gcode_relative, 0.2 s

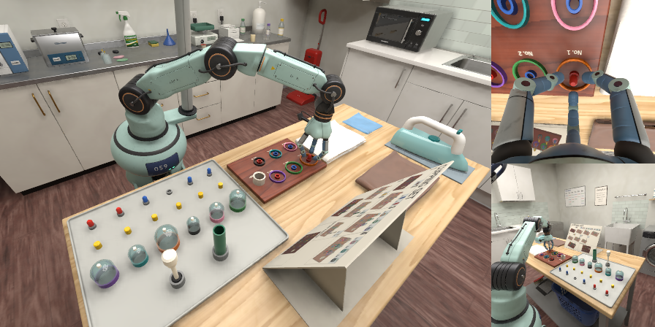R 476 430 55, -1 -5 -100, 50 86 -5, 33, tips 0 -25 146, 21 12 146, -21 13 146. Base. Camera 872 -198 588, -60 47 -65, 60 80 4

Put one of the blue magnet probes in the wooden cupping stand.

G91 G1 X-8.9 Y-24.5 Z18.4 A0.2 B0.2 C0.0 S23.9
M100 (thumb) 0.0 1.9 -0.5
M100 (index) -2.5 -1.4 -1.0
M100 (middle) 2.5 -1.6 -1.0
